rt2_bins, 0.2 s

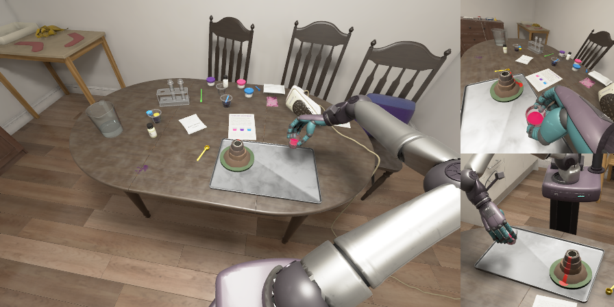R 572 -153 141, -23 41 -88, 87 50 1, 35, tips 16 21 124, 21 71 126, 3 71 126, -13 65 122, -28 67 109. Camera 20 146 693, 66 -5 -75, -7 -100 0

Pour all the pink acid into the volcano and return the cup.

0 134 151 133 121 124 128 200 128 128 128 128 128 128 128 128 128 128 128 128 128 128 128
